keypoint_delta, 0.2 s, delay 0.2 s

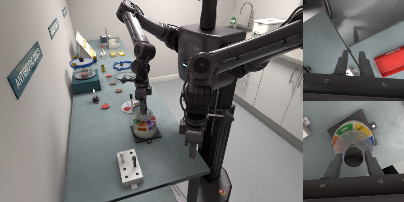R -62 530 801, 0 100 0, 13 0 99, 46. L 113 472 444, 0 100 0, -26 0 -96, 21. Base. Camera 695, -2 53 85, 100 4 0

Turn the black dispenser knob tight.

R500501500554499517447500483 L500500500 B500500500
